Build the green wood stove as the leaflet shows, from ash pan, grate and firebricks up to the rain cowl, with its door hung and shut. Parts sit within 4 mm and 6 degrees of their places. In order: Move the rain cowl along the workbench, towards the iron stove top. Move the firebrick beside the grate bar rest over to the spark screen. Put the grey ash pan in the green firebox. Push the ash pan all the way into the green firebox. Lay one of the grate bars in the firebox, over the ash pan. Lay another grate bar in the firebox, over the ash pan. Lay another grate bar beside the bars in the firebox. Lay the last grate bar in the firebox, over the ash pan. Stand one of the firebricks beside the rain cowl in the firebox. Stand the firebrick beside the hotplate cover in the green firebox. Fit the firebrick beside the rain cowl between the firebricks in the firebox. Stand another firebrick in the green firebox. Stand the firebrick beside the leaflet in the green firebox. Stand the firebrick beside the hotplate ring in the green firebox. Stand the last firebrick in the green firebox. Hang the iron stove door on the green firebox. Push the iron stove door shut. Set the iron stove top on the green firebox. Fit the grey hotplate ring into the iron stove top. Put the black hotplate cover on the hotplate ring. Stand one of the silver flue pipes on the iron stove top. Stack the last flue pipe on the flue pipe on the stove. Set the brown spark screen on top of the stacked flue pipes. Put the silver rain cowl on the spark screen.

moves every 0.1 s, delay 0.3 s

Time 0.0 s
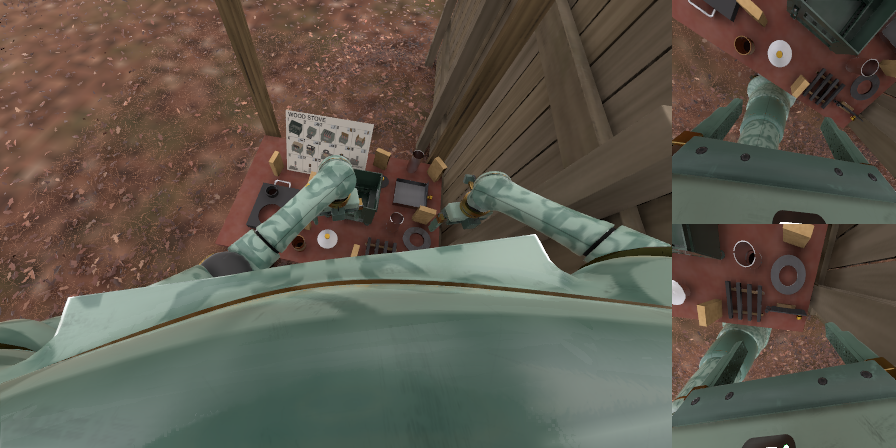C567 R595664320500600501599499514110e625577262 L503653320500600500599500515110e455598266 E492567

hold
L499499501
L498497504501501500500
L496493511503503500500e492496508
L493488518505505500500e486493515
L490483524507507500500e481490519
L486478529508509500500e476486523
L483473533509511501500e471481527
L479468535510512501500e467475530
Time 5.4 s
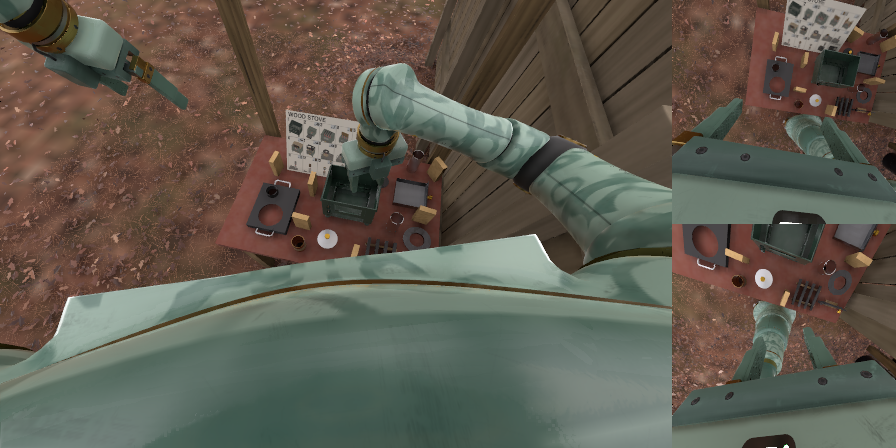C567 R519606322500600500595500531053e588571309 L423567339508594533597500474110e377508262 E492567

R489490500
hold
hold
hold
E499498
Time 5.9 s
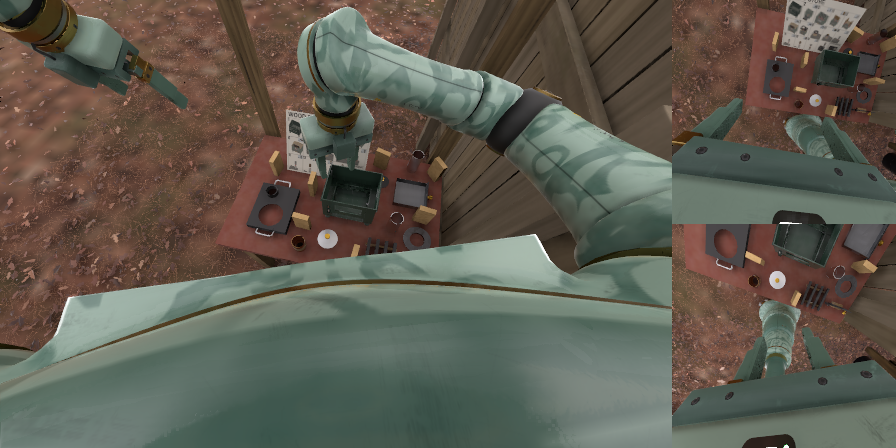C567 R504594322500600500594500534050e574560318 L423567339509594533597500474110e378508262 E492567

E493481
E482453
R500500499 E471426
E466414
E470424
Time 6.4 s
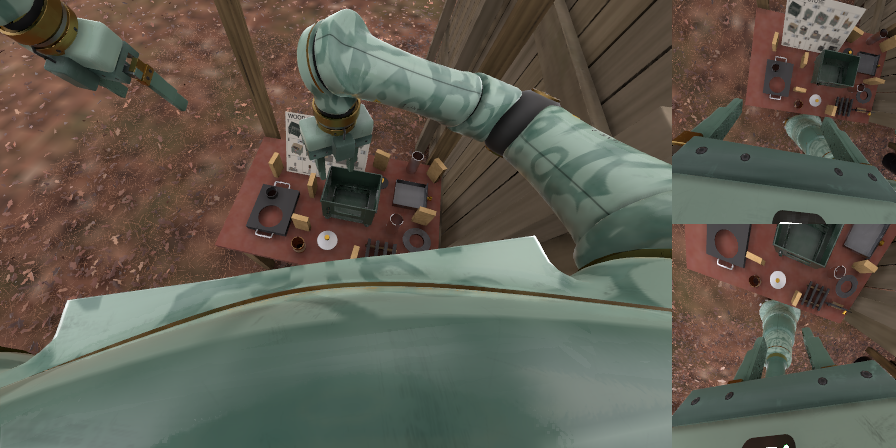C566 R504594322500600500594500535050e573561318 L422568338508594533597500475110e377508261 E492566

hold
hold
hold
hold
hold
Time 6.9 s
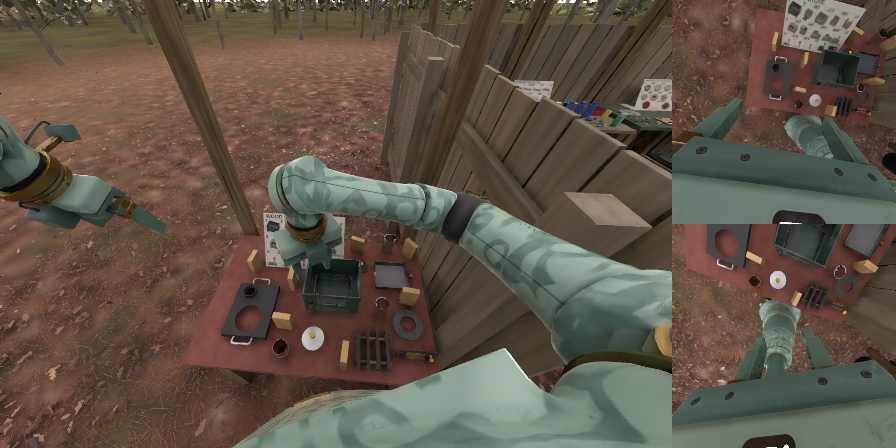C545 R491601314500600500588500548050e560568321 L408575318503594534599500489110e375515236 E483545

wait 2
B501501500
B504503498
B510508496
B515513494
B519516493
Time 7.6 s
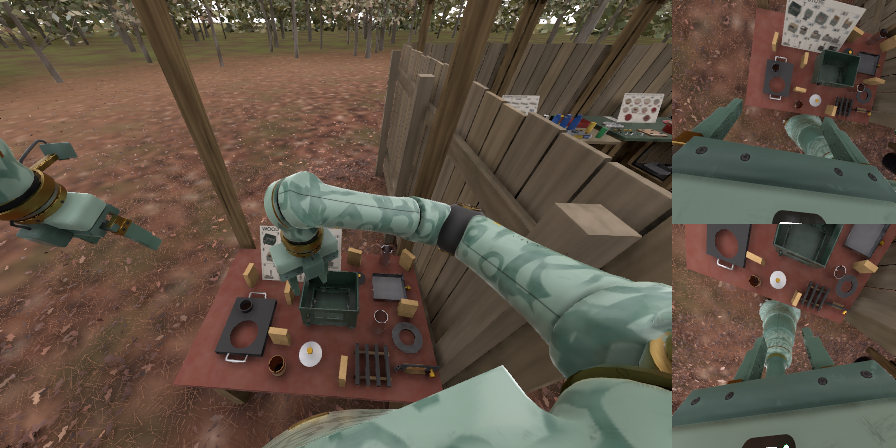C543 R490602314500600500587500549050e559568321 L407575317503594534600500490110e375515234 E483543

B522517492
B522517492
B519515492
B515512494
B509508497
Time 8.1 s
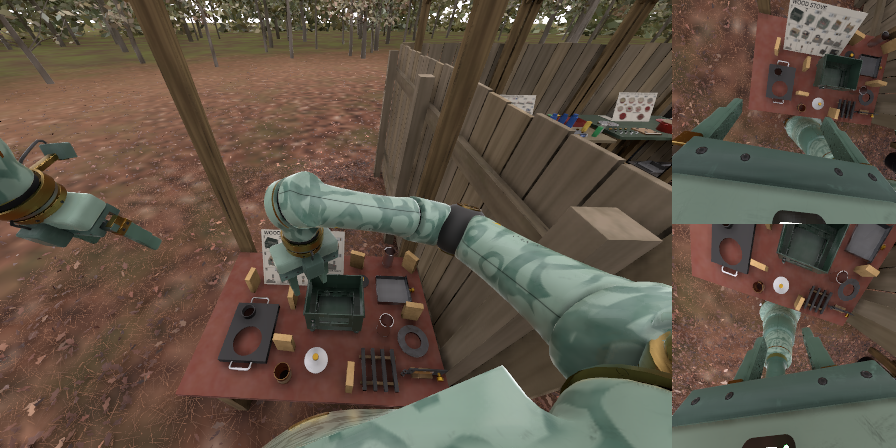C543 R490602314500600500587500549050e559568321 L407575317503594534600500490110e375515234 E483543

hold
R502499498500500500500
hold
hold
hold
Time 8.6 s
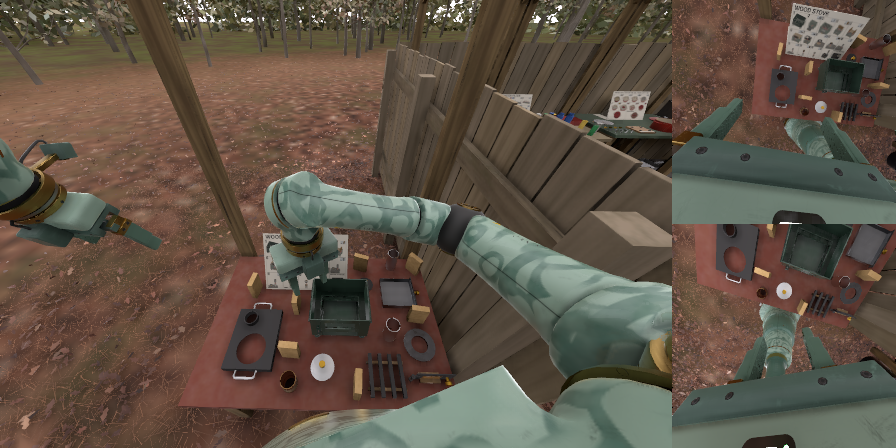C543 R490602313500600500587500549050e559568320 L407575317503594534600500490110e375515233 E483543

hold
hold
hold
hold
hold
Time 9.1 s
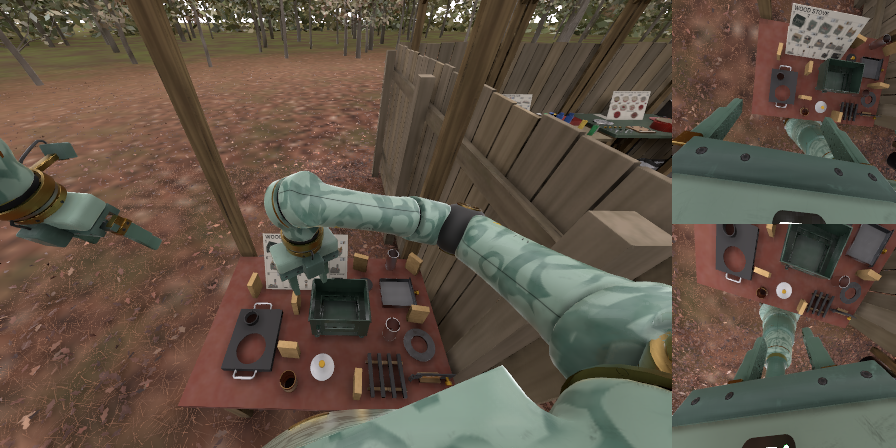C543 R490602314500600500587500549050e559568321 L407575317503594534600500490110e375515233 E483543

hold
R500502500e502495503 L500502500
R500506499e504488507 L500506500e498512500
R501511499e505487509 L501511499e497521500
R501515500e504492508 L500516499e497526500
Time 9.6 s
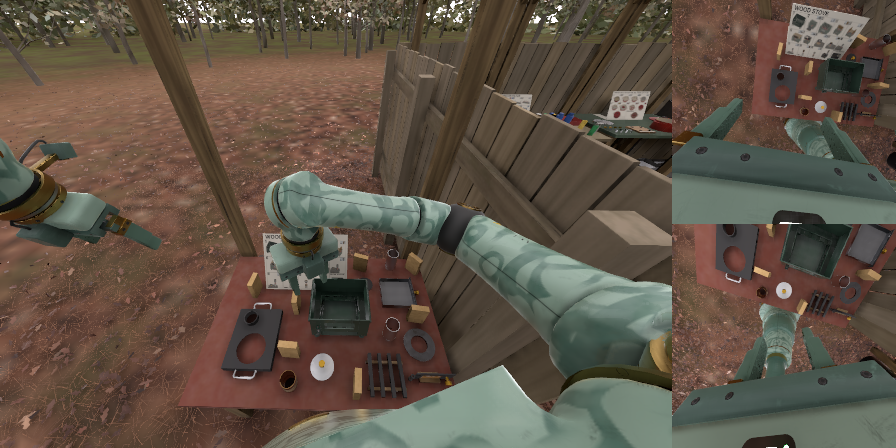C543 R490602314500600500587500549050e559568321 L407575317503594534600500490110e375515234 E483543

R501520500e503498506 L500520500e498528500
R500524500e502502505 L500524500e498530501
R500526500e502506504 L500527500e498531501
R500525500e501509503 L501526499e498530501
R501520499e501509502 L501520499e499526500
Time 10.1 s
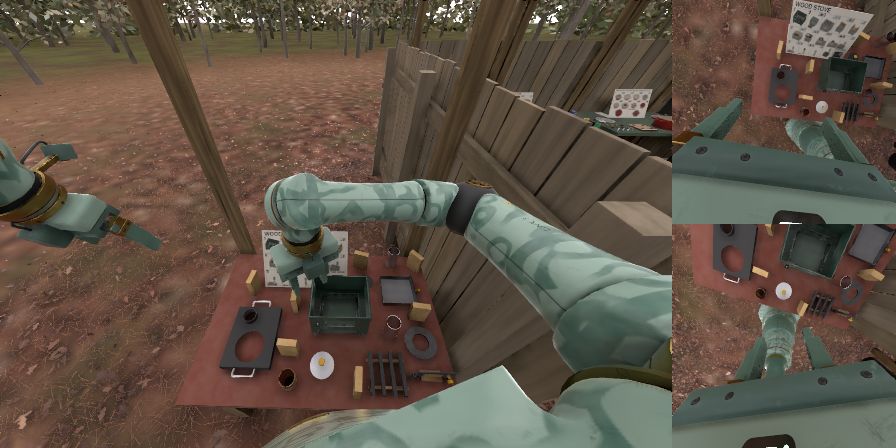C543 R490602314500600500587500549050e561559325 L407575317503594534600500490110e374520234 E483543

R501519499e500510502 L500519499e499524500
R501521499e500511502 L500520500e499525500
R500522500e499512502 L500522500e499526501
R500520500e499513502 L500521500e499525501
R500520500e499513502 L500521500e499525500
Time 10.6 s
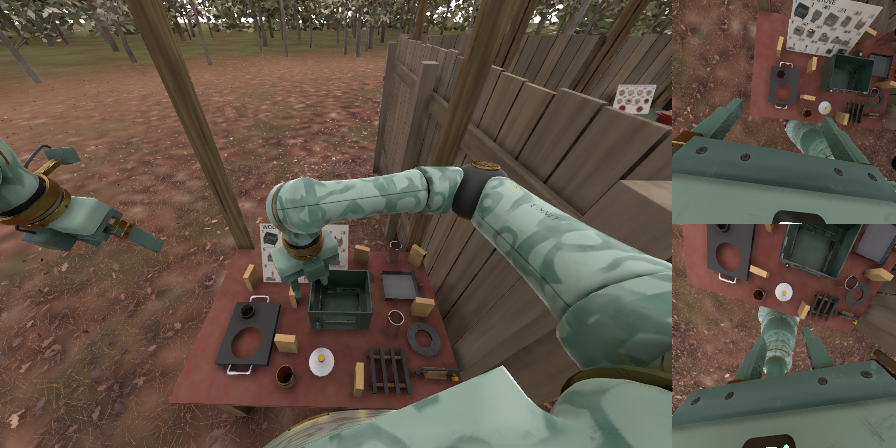C543 R490604313500600500587500549050e561551326 L407577317503594534600501490110e373523234 E483543

R501522499e499514502 L501522499e499526501
R500522500e499514502 L501522499e499527501
R500523500e499515502 L501523500e499528501
R500522500e499515502 L500523500e499527501
R501522499e499515502 L500523500e499527501
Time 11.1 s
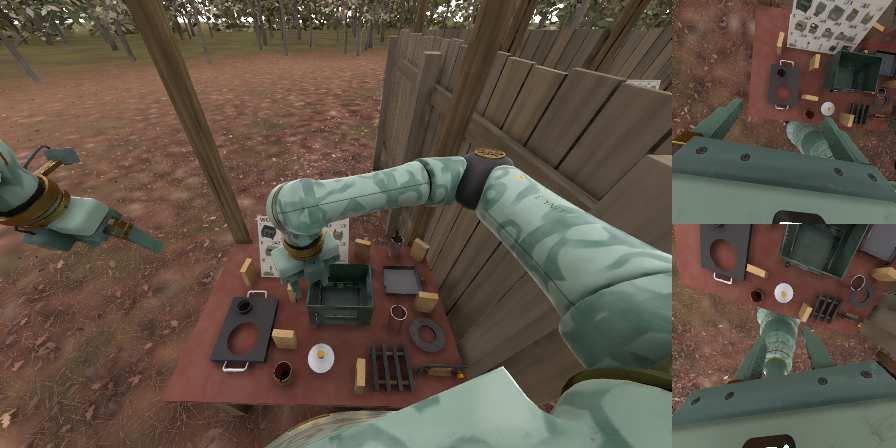C543 R490603313500600500587500549050e561546326 L407577316503594534600501490110e373525234 E483543

R501523499e499515502 L501523500e499528501
R500523500e498514502 L501523499e499528501
R500523500e498514502 L500522499e498528501
R500520500e498512502 L500520499e499525501
R500518499e498510502 L500518500e499525501
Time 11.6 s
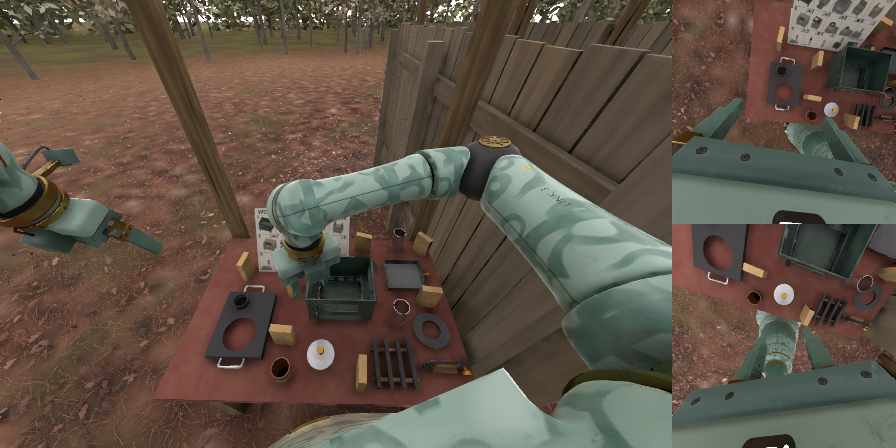C543 R490603312500600500587500549050e561541327 L407577316503594534600501490110e372527234 E483543

R501516499e498509502 L500516499e499525501
R501512500e498505501 L501513499e499521501
R501507500e498499500 L501507500e499515501
Re499496500
Re498497500 Le499502500
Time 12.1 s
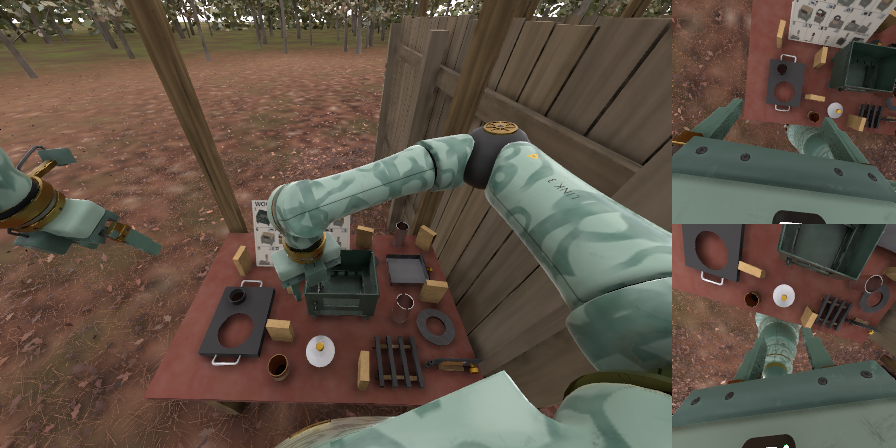C543 R491602311500600500587500549050e561535326 L408576314503594534600501490110e372529233 E483543

hold
hold
hold
hold
R500503499e498500500 L500503500e499505499
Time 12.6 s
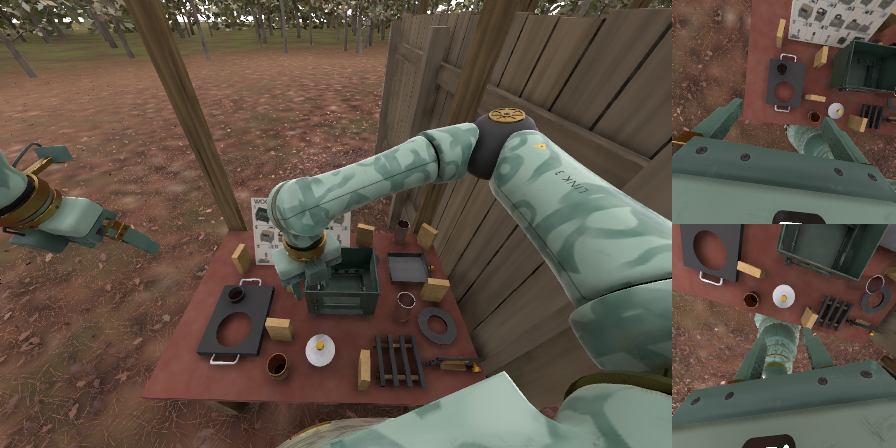C543 R491602311500600501587500549050e560532326 L408575314503594534600501490110e372531233 E483543

R500508499e498502500 L500508500e499512500
R500514500e497506501 L500514499e499519501
R500518501e497510501 L500519500e498523502
R500523500499500499500e497516502 L500523500500500499500e498527502
R500526500e497519503 L500526500e498528502
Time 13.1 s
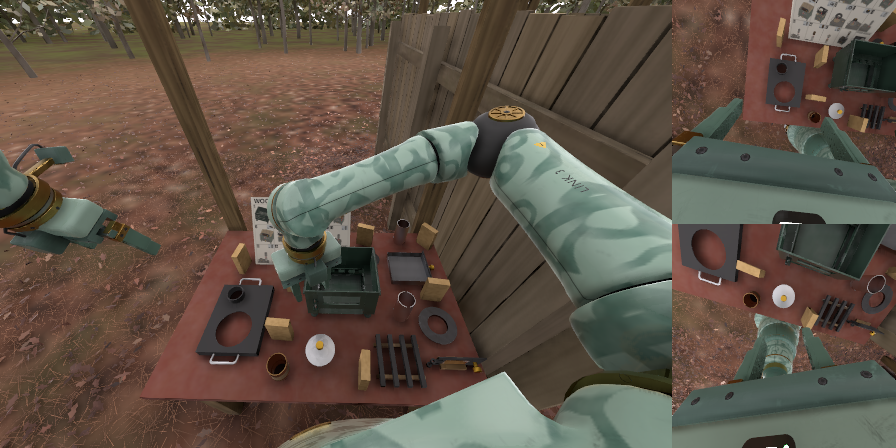C543 R491602310500600500587500549050e560531326 L408575314502594534600501490110e372531233 E483543

R501529499e497521503 L500529500e498530502
R500526500e498520503 L500527500e498528502
R500523500e499519503 L501524500e498526502
R500520500e499517503 L501520499e498523502
R501520500e499517503 L500520499e498523502
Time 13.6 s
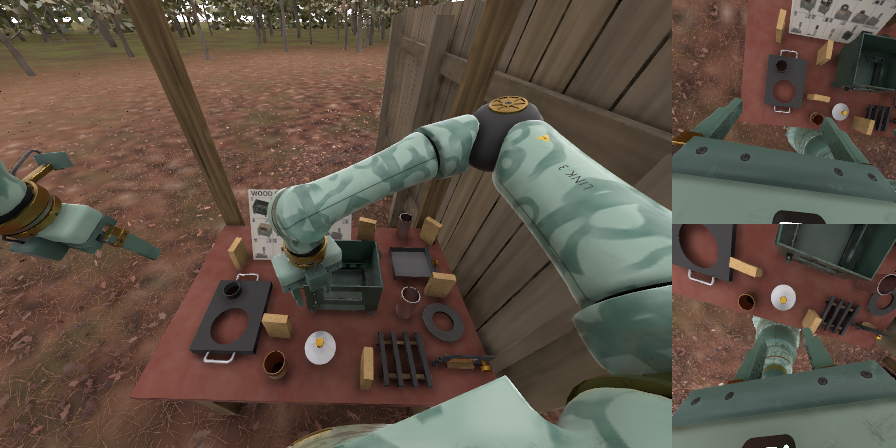C543 R492603308501600500587500550050e559528325 L408577312503594534600500490110e372534232 E483543

R501523499e498520504 L500523500e498526503
R500524499e498520504 L500524500499500500500e498526503
R500520500e498517504 L500520500e498522503
R500519500e498516504 L500519500e498521502
R500519499e498517504 L501519499e498522502
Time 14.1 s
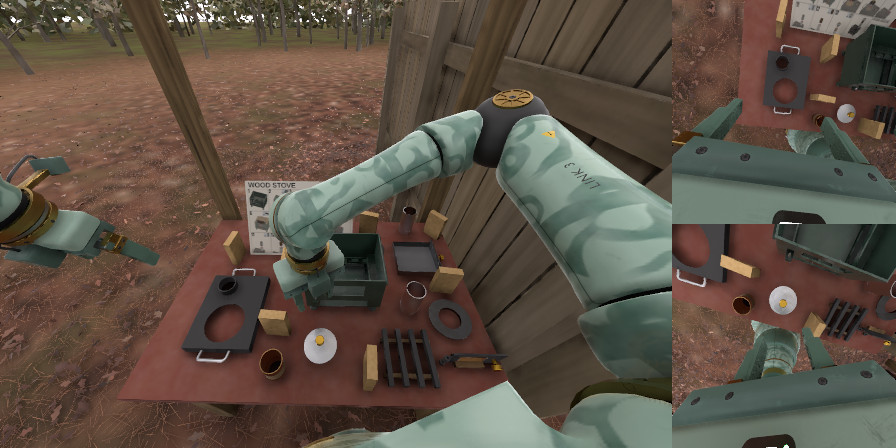C543 R493603306500600500587500549050e559526324 L409577309503594534600500490110e371535230 E483543

R500517500e499515504 L501517500e498519502
R500518500e499515504 L500518500e498520502
R500517499e498514504 L500517500e497520501
R500518499e498515504 L500518499e497521501
R501519500e498516505 L500520499e497522501
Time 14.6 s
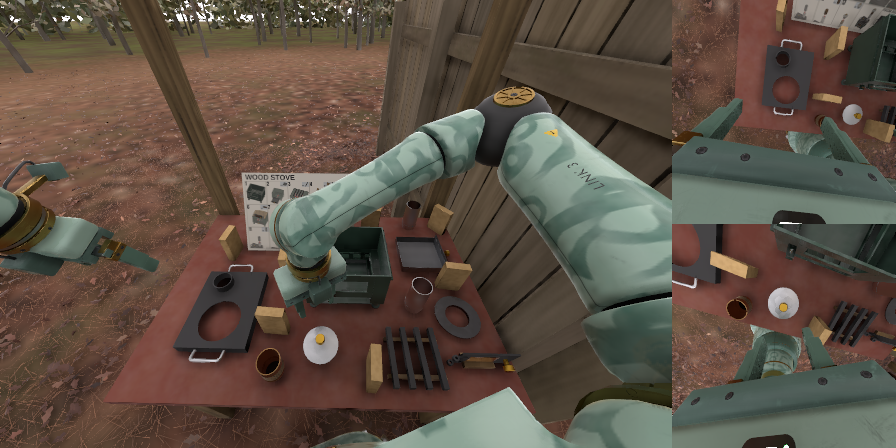C543 R493604303500600500587500550050e558525323 L410577306503594533600500490110e371537228 E483543

R501519500e498516505 L500519500e497522502
R501521499e497517505 L501521500e497524502
R500518499e497514504 L501518499e497521502
R500517500e497512504 L500517499e497520502
R500515500e497511504 L500515499e497521502
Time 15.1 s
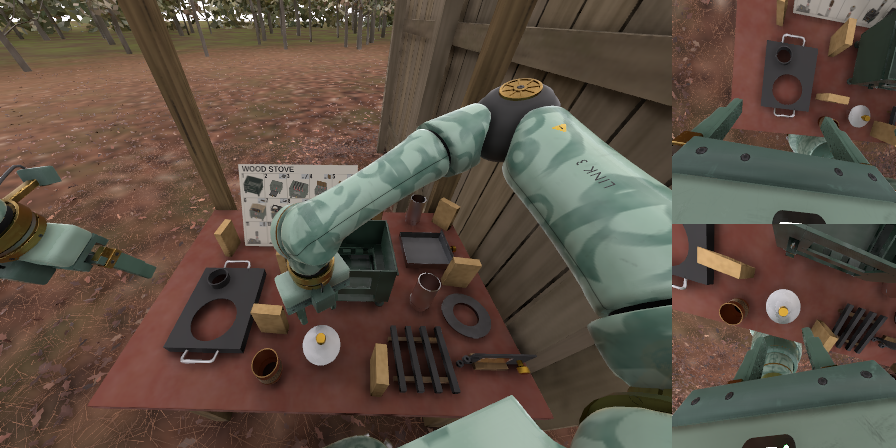C543 R495603299500600500587500550050e558522322 L411577303503594533600500491110e371537225 E483543

R500511500e497508503 L501511500501500500500e497519502
R501506499e498502501 L500506499e498512501
Re499499500 L500501499
hold
hold
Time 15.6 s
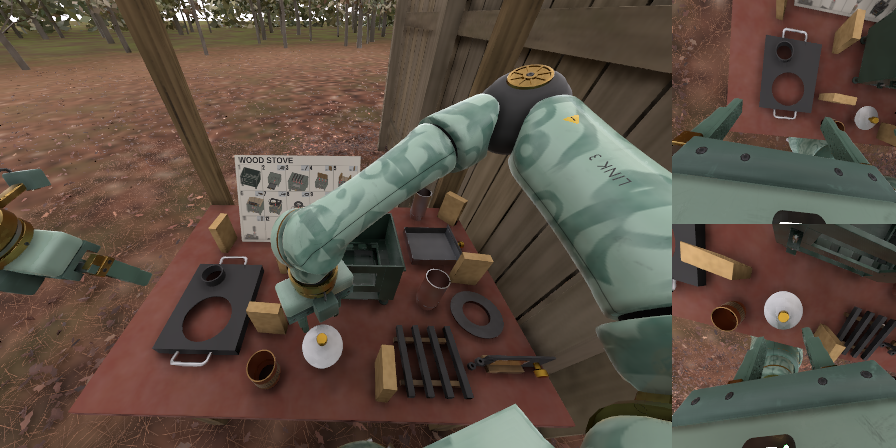C543 R496602295500600500587500550050e558519320 L413575299503594534600500490110e371538222 E483543

hold
hold
R500507499
R500516499
R500526499500501501500
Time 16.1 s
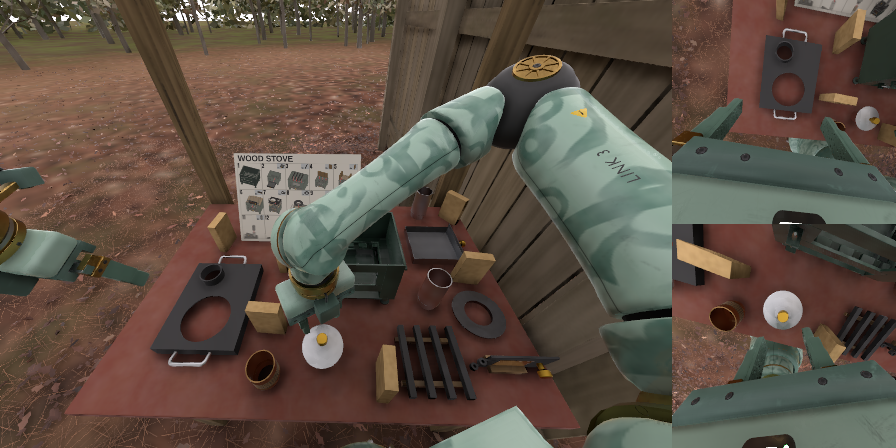C543 R496601295500600500587500550050e557517319 L413575298503594534600500491110e371538222 E483543

R501530499
R501526498
R501519499501500500500
R500510499
hold
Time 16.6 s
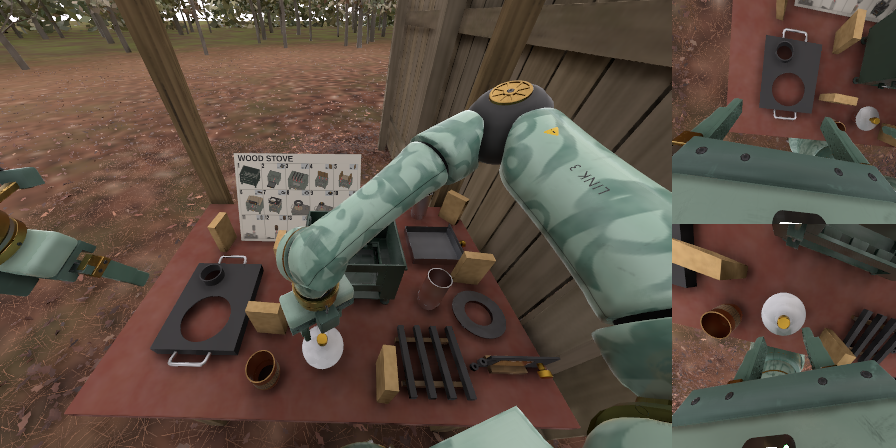C543 R496609295500600500587500549050e556524321 L413575298503594534600500491110e371538222 E483543

hold
hold
R500510500
R499520500500499501500
R500524500
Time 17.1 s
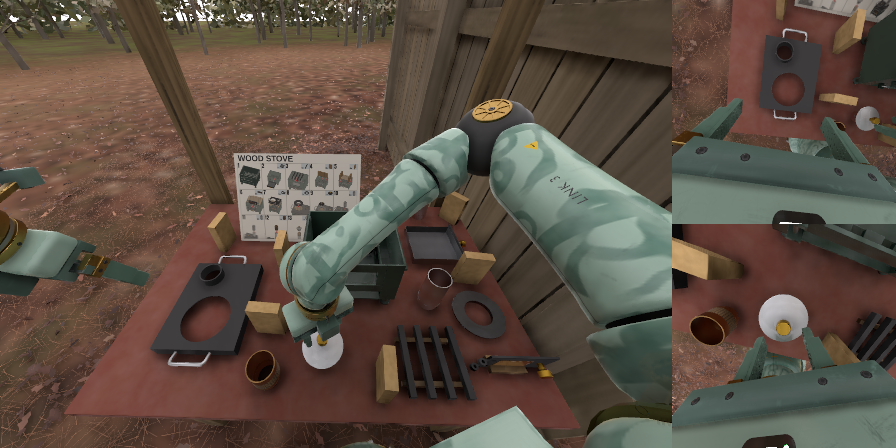C543 R496616294500600500587500549050e554528321 L413575298503594534600500490110e371538222 E483543

R500521500
R500513500
hold
hold
R501500499500500500460
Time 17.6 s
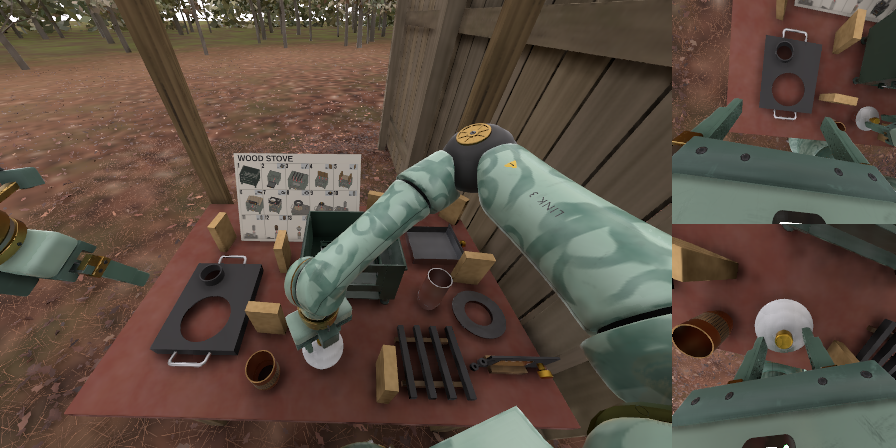C543 R496626295499600500587500550050e553535322 L413575298503594534600500490110e371538222 E483543

R501500499500500500460
R500500500500500500460
R500499500500500500490
R500499500500500500490
R500499500500500500490
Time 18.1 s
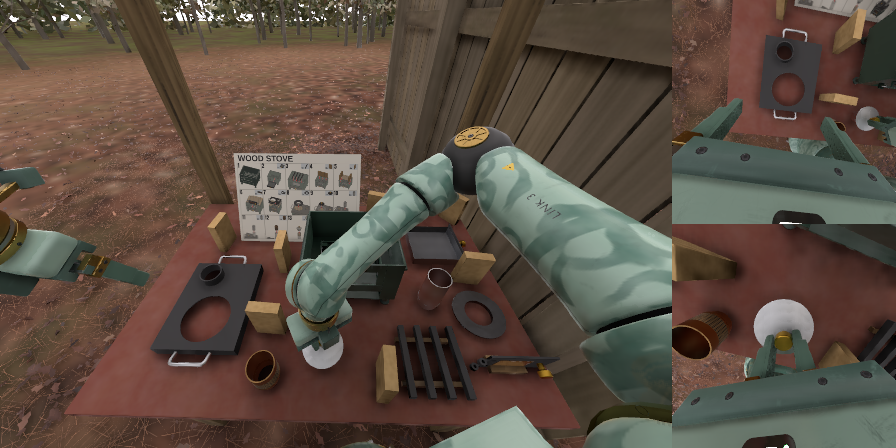C543 R496627294499600500587501550023e553536322 L413575298503594534600500490110e371538222 E483543

hold
hold
R500499499
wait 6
R500498499
hold
hold
hold
R501488500
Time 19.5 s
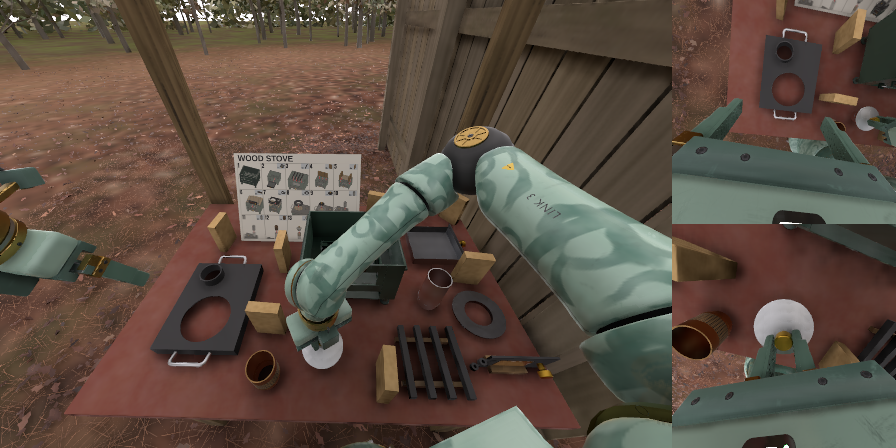C543 R496626294499600500587501550023e553536322 L413575298503594534600500490110e371538222 E483543

R501475500
R500462500
R499454500500501500500
R496448501
R491448502501502500500
R477455506501506500500
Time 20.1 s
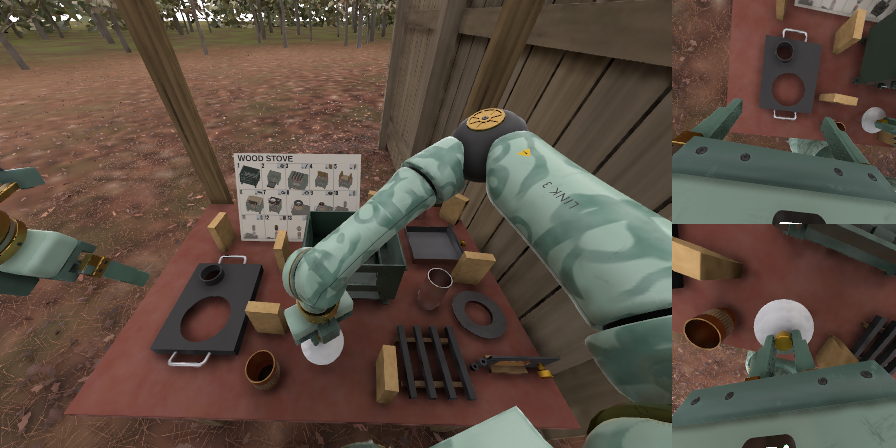C543 R496617294499600500587501550023e554529321 L413575298503594534600500490110e371538222 E483543

R463465511500510500500
R453477515500512500500
R450485520501514500500
R455489528501515500500 L501499499
R463489538501516501500
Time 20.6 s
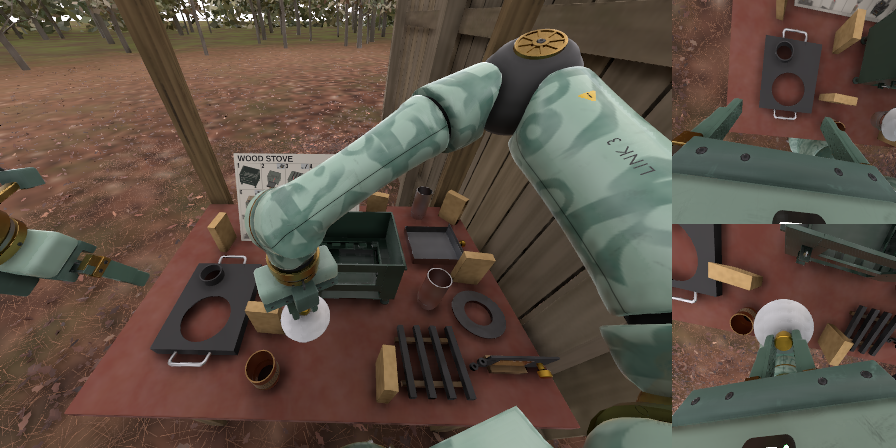C543 R487593297499600501591500542023e551511317 L413575298503594534600500491110e371538222 E483543

R475490547501516501500
R485494553501515501500
R492507551501513500500
R496522545501511500500
R498539529501507500500
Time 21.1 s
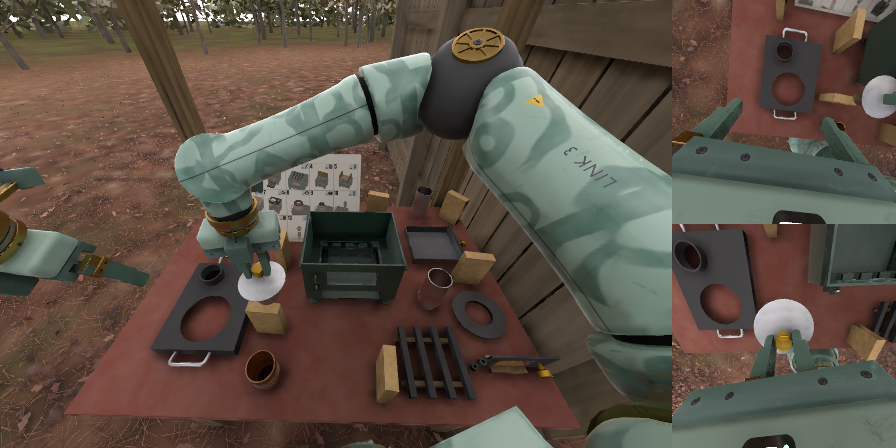C543 R466587313500600501599500515023e535512313 L413575298503594534600500491110e371538222 E483543

R500551514501504500500
R501555504
R501553501
R501543500
R502531499
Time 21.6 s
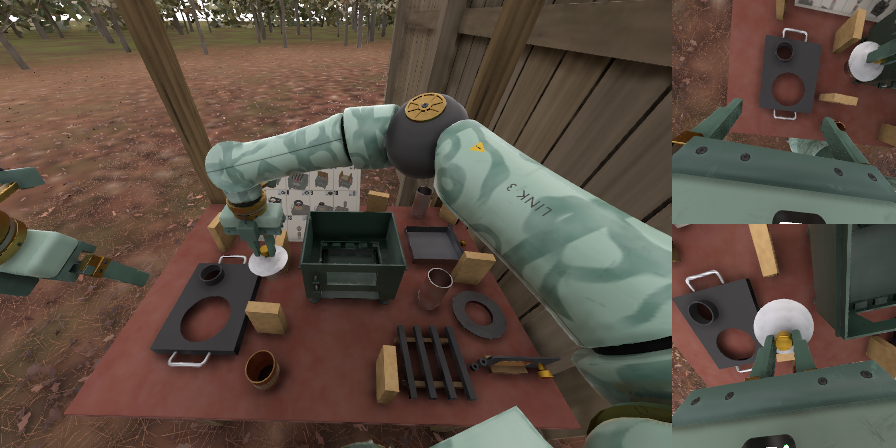C543 R462601332500600501600500499023e530526314 L413575298503594534600500491110e371538222 E483543

R502516499
hold
hold
hold
R501505499500500501500
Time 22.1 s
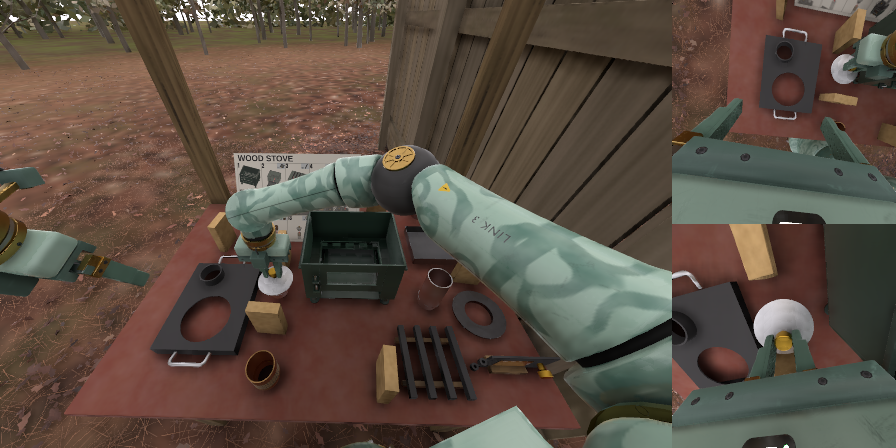C543 R463621333500600501600500498023e527539314 L413575298503594534600500490110e371538222 E483543

R501510498
R501513498499500501500
R500511498
R500506498
hold
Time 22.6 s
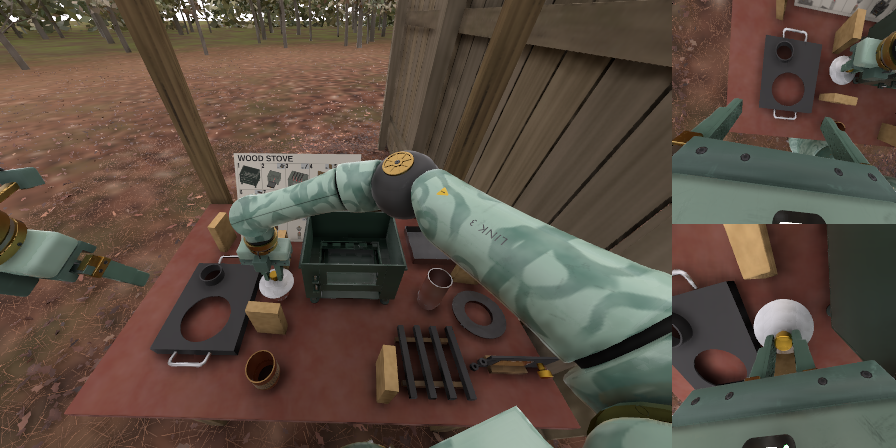C543 R463624332499600501600501498023e528541314 L413575298503594534600500490110e371538222 E483543

hold
hold
R501500499500500500517 L512503498500505500500
R501497499 L526507496500510500500
R501486500500500501500 L538511494501514499500
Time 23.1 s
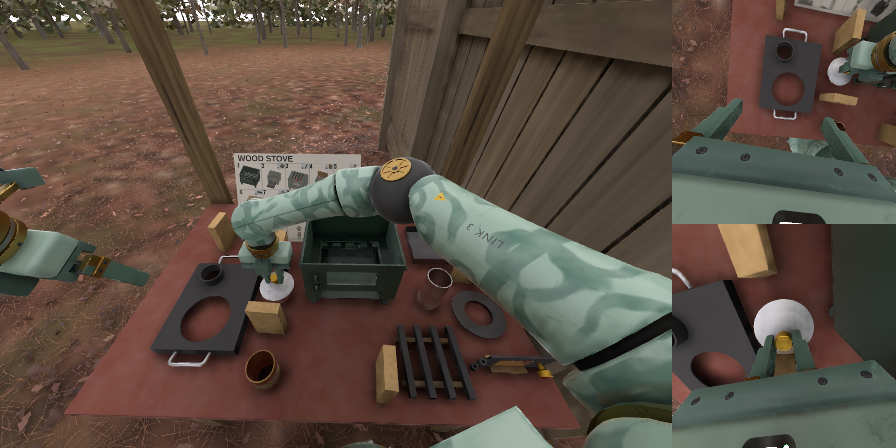C543 R463626332499600501600501498023e527543314 L413575298503594534600500491110e371538222 E483543

R500473500 L546513493501517499497
R500459500e505472503 L550514492501519499500
R502450500e506466502 L551514492501520499495
R506445501500499499500e511464501 L550514492500519499500
R512446500501497500500e518462501 L551514492500519499500
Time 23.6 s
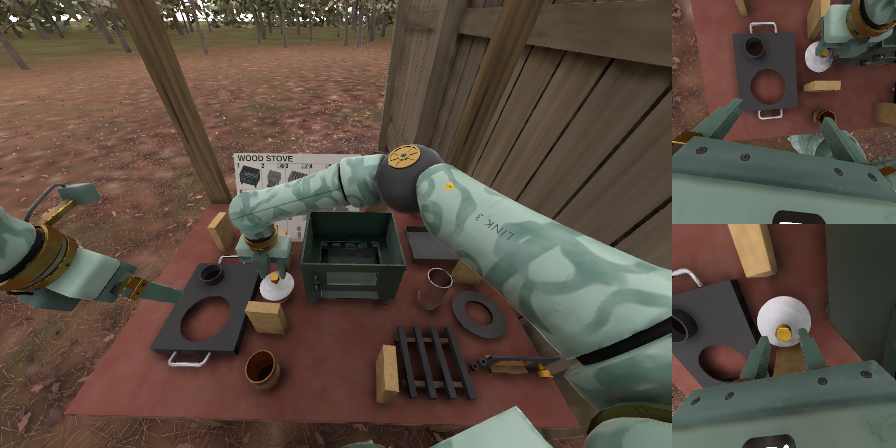C543 R463621332498600501600502498040e529539315 L427579296510594534596500472110e372540228 E483543

R528457501503493500500e533467505 L551515492501519498500
R543470501504490500500e547472507 L550514491501519498500
R552481502504489500500 L550514491501519499500
R556487502504488501500 L550514491501519499497
R557490502504487501500 L550514492501519499500
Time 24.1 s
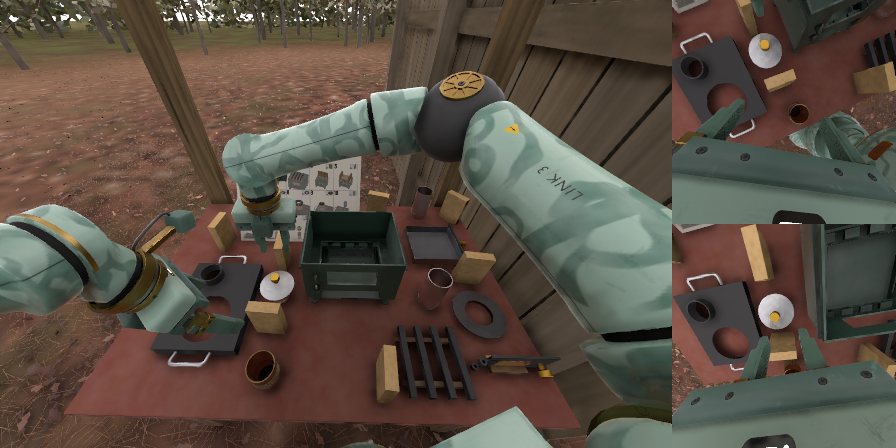C543 R471593332497600504600502506040e539520316 L457588292524593528578499437105e379547244 E483543

R557491503505487500500 L550514491501519499500
R556491506505487500500 L549514491501519499500
R555490511505486501500 L549514491501519498497e537522523
R554490517505486501500 L549514491500518498500e539523520
R552491522505487501500 L548514491501518499500
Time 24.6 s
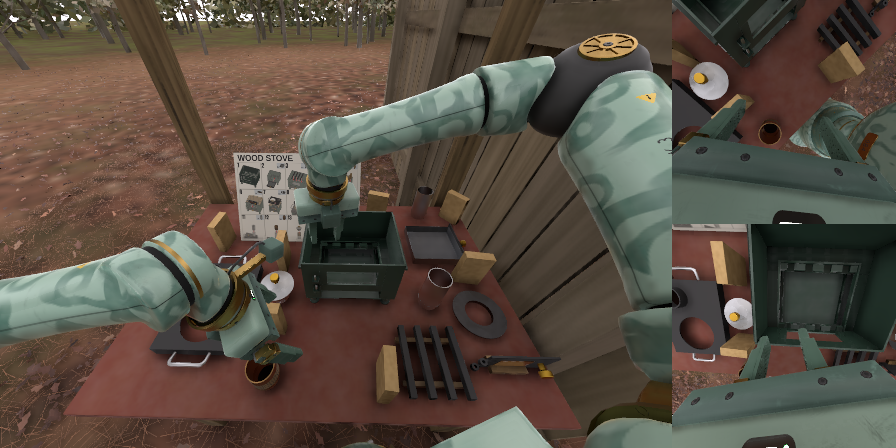C543 R500586334493599513596503528040e570513318 L484595288534592519551499414102e394555261 E483543

R549491527505487502500 L548515491501519499500
R546491531505487502500 L548515491501519499500
R544491534504487502500 L548514491501519499500
R543491536504487503500 L546513491501518498497
R542491537505487503500 L538511493501515498500e536515503
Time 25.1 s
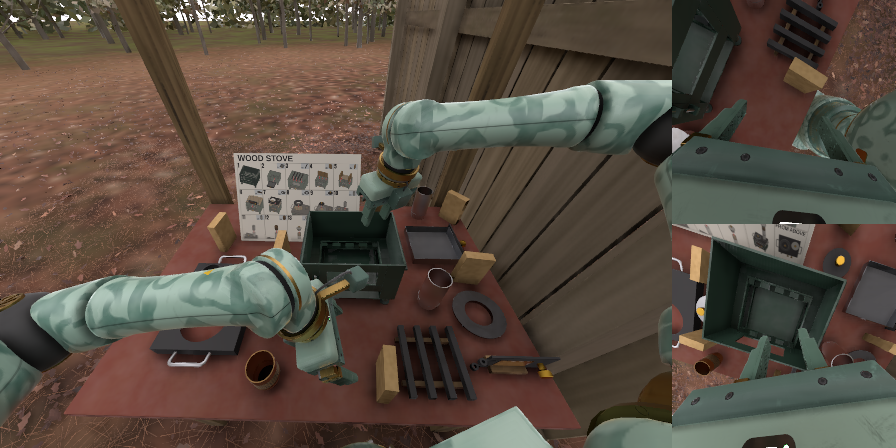C543 R527581346486597520586503551040e600519310 L509604284540592506518499402099e415565273 E483543

R539491535505488503500 L528508495501511499500e527511500
R531493527504491502500 L514504498
R522494519503494501500
R512497510502496500500 L499500500500500500500
L499500500
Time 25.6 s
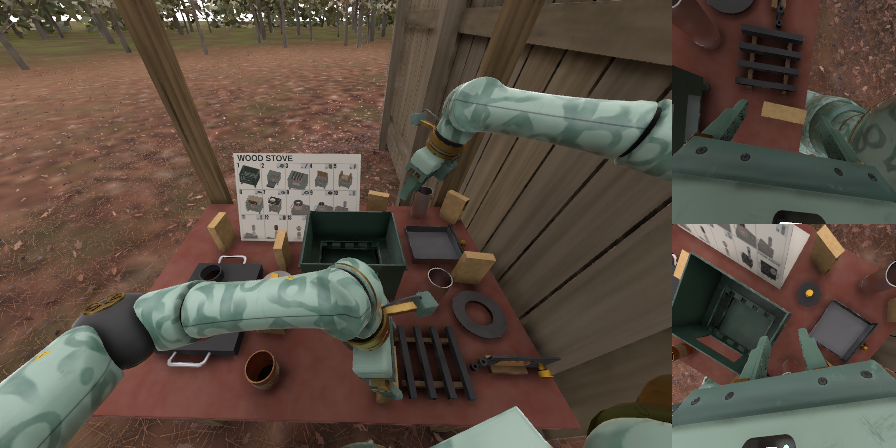C543 R549577365475594522572502570040e614526302 L529610281542591496491500400096e435572277 E483543

hold
hold
hold
hold
R499500500
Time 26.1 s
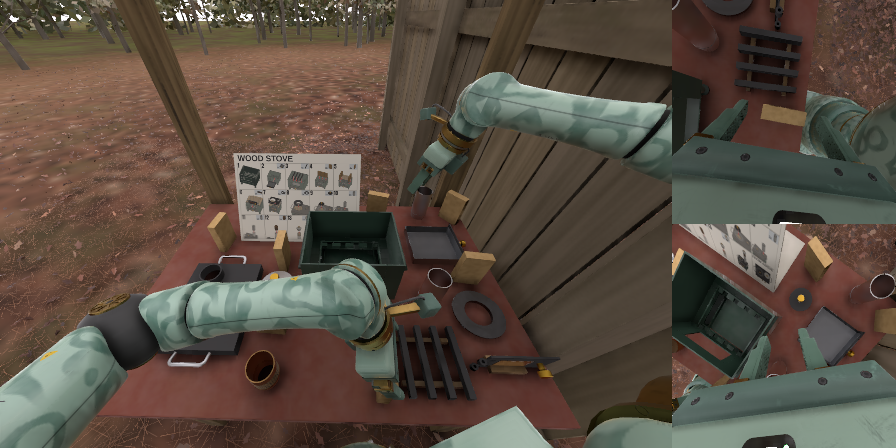C543 R554576369474594523568501573040e615528301 L530610281542591496490500400096e437572277 E483543

hold
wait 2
R500499499 L499510497
L499520496
L499524497500500499500
L500520498
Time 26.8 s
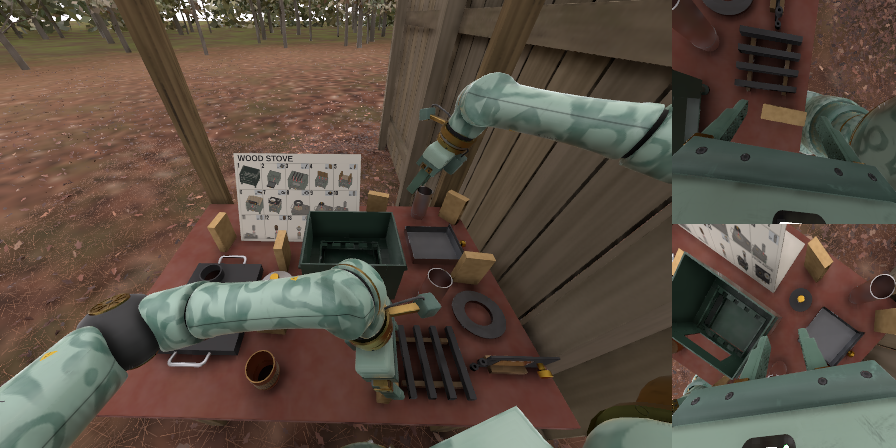C543 R553576369474594523568501573040e615528302 L530610281542591496490500400096e437572277 E483543

L500512498
L500504499
hold
L500500500500500500460
L500500500500500500460
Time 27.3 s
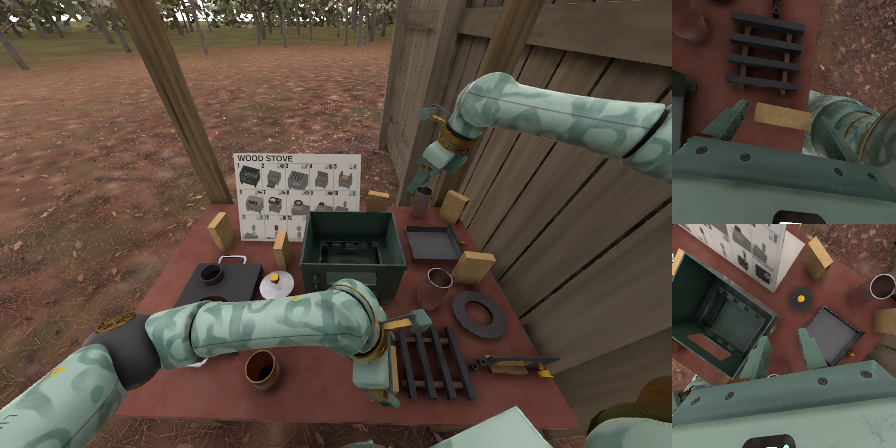C543 R553576369474594523568501573040e615528301 L529620279542590496490500400096e436579273 E483543

L500499500500500500460
L500499499500500500490
L500499499500500500490
L500499499500500500490
hold
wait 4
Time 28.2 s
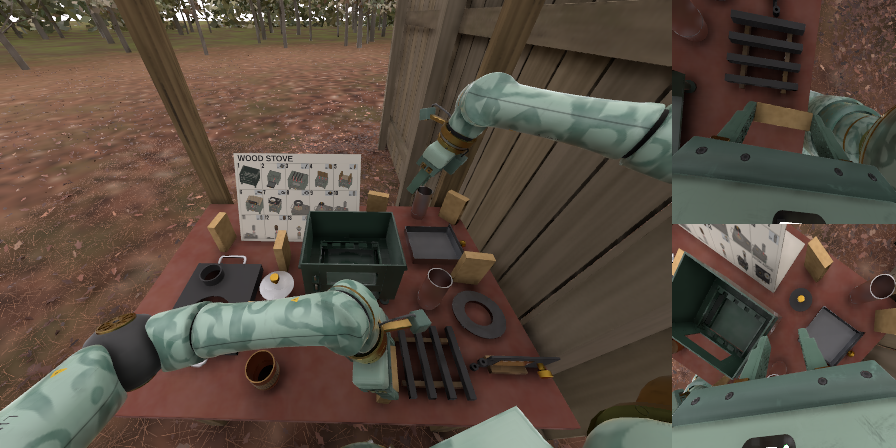C543 R553576369474594523568501573040e615528301 L529620279542591496490500400075e436579273 E483543

hold
L500498499
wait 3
L500489499
L497480499
L484480500
L469485501e471494498
L457493502500499500500
L451499502
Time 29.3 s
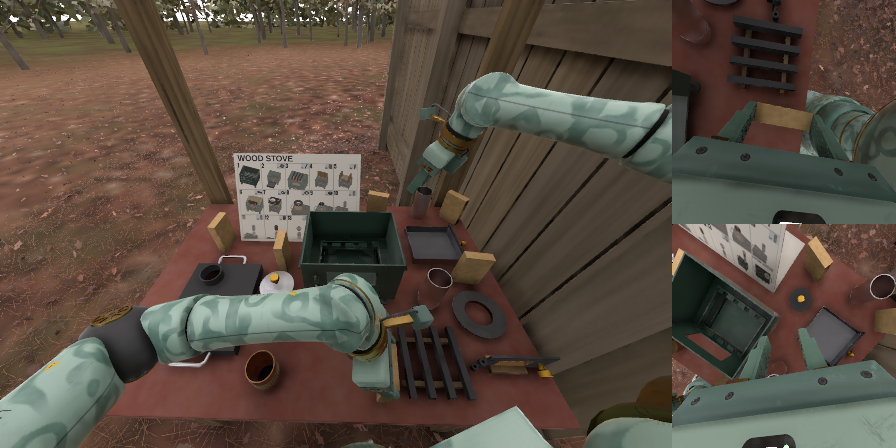C543 R553576369474594523568501573040e615528301 L528615279542591496490500400075e435576274 E483543

L449501501
L449501501
L449502501
L451502501
L461501501
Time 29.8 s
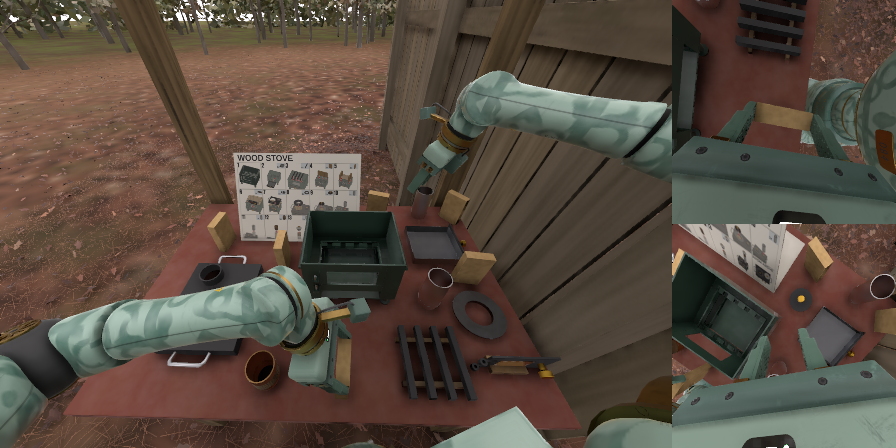C543 R553576369474594523568501573040e615528301 L505613280542591496491500400075e415574269 E483543

L473501500
L486500500
hold
hold
hold
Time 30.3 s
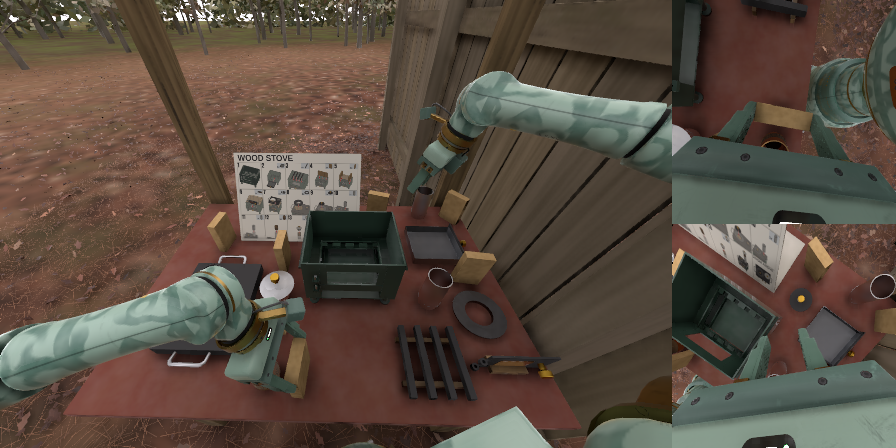C543 R553576369474594523568501573040e615528301 L486614280542591496491500400075e396571256 E483543

hold
L500505499
L501511499e503511494
L501514498
L501512498
L500507498
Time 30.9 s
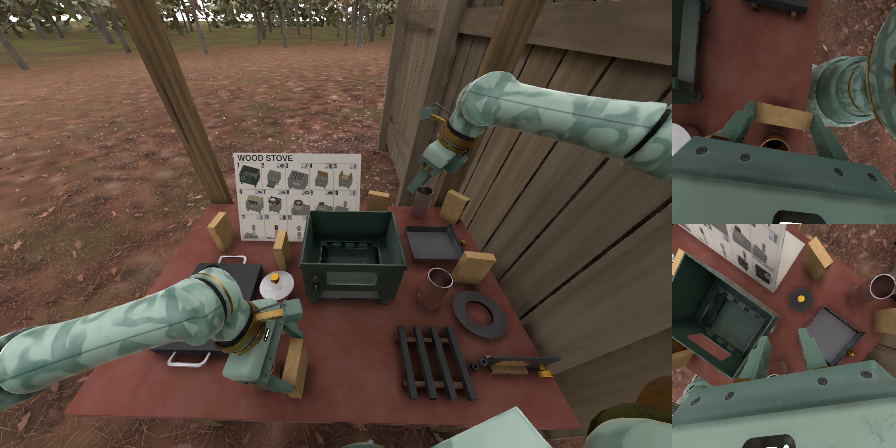C543 R553576369474594523568501573040e615528301 L484616280542591496491500400075e395571255 E483543

hold
hold
hold
R505505500500494499500 L500500499500500500514
R510511499500486498497 L500497499500500500510
R516517499499478497500 L500486499
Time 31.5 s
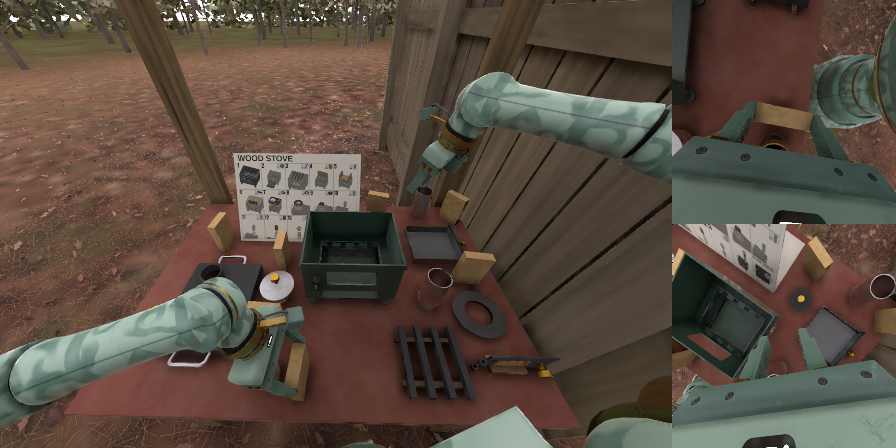C543 R553576369474594523568501573040e615528301 L485620280542590496491500400075e396576253 E483543

R521521500499473496500 L499474500500499500500
R524524500499470496500 L492464501500493500500
R524524500500469496500 L484459503499486501500
R524524499500468495500e497507503 L474463505499478501500
R525524499500468495497e495506505 L466471506498471502500
